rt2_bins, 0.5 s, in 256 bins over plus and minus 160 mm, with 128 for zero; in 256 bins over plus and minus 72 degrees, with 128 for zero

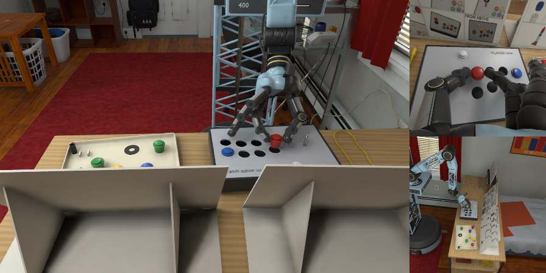R 693 8 92, 76 -5 -65, 1 -100 9, 29, tips 0 -27 176, 30 111 167, 0 25 179, -30 111 167. Camera 1319 -152 537, -81 -3 -59, -4 100 0

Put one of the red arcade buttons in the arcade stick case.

0 130 127 116 128 128 128 231 128 128 128 128 128 128 128 128 128 128 128 128
